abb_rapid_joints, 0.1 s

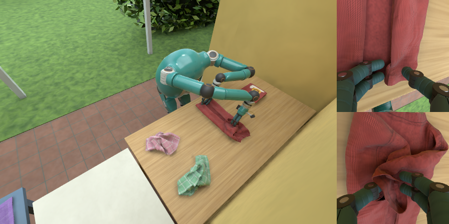R joints 131 18 -92 48 -84 100 -44, 603 2 846, 2 -34 -94, 15 -93 33, 20, tips 0 -19 146, 12 18 147, -12 18 147. L joints 103 53 -63 139 -99 70 18, 324 -25 830, -1 -47 -88, -1 -88 47, 27, tips 0 23 146, 12 -22 146, -12 -21 146. Torso joints 338. Base. Camera 853 -808 1763, -51 40 -76, 60 80 2
T_ROB_R: MoveAbsJ [130.8,18.4,-91.5,47.7,-84.3,99.9,-43.9], vmax, fine, tool0;
T_ROB_R: g_MoveTo 19.9;
T_ROB_R: Set_thumb [0.0,-19.0,145.6];
T_ROB_R: Set_index [11.5,18.0,146.7];
T_ROB_R: Set_middle [-11.5,18.0,146.8];
T_ROB_L: MoveAbsJ [102.7,53.5,-63.1,138.7,-99.1,70.0,17.5], vmax, fine, tool0;
T_ROB_L: g_MoveTo 26.9;
T_ROB_L: Set_thumb [0.0,22.7,145.8];
T_ROB_L: Set_index [11.5,-21.6,146.3];
T_ROB_L: Set_middle [-11.5,-21.1,146.4];
Set_torso [338.0];
Set_base [0.0,0.0,0.0];

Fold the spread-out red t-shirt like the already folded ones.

T_ROB_R: MoveAbsJ [130.8,18.7,-90.8,47.7,-83.7,99.5,-43.0], vmax, fine, tool0;
T_ROB_R: g_MoveTo 20.0;
T_ROB_R: Set_thumb [0.0,-18.9,145.6];
T_ROB_R: Set_index [11.5,17.6,146.6];
T_ROB_R: Set_middle [-11.5,17.8,146.9];
T_ROB_L: MoveAbsJ [102.9,54.5,-62.3,139.2,-97.9,70.1,17.2], vmax, fine, tool0;
T_ROB_L: g_MoveTo 26.8;
T_ROB_L: Set_thumb [0.0,22.6,145.8];
T_ROB_L: Set_index [11.5,-22.6,146.5];
T_ROB_L: Set_middle [-11.5,-21.0,146.5];
